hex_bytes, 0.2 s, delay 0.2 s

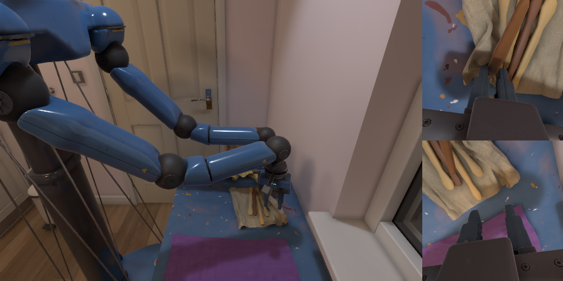R 187 569 562, 3 100 1, 94 -2 -34, 35. L 189 628 719, -1 99 -12, -100 0 5, 13. Base. Camera 1504, -2 48 87, 100 5 0

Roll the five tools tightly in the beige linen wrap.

8117E87F18167EF666A14800800800800800800E1E800800800
